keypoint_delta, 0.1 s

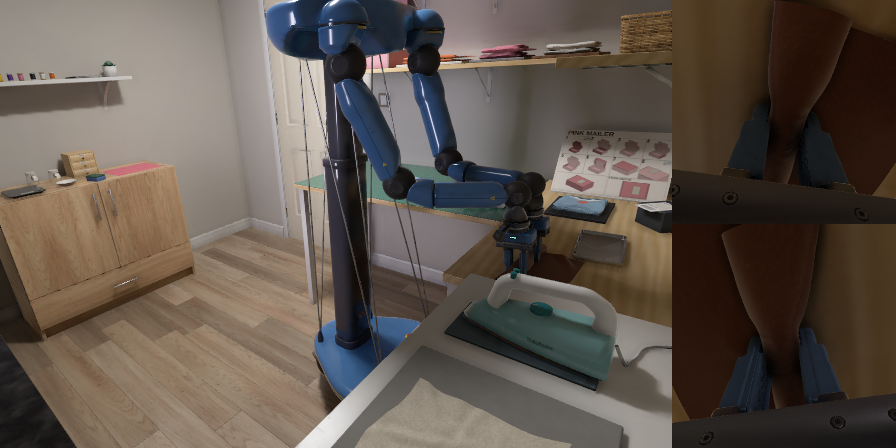R 488 562 1022, 8 99 -7, -76 10 64, 28. L 568 563 1109, 8 100 -7, 76 -10 -65, 28. Base. Camera 1380, -2 36 93, 100 6 0

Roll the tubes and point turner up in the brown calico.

R499500500497501503504500497 L500500500497501503504500497 B500500500
